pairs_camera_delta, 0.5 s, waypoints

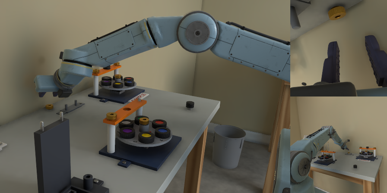R -290 -11 946, -56 41 72, -78 4 -63, 33. Base. Camera 367, 5 -95 -32

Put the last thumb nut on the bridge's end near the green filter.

position x=-9 y=+21 z=+19 rotation rx=+7.5 ry=-4.6 rz=-6.1 | base forward=+0 left=+0 turn_left=+0.0
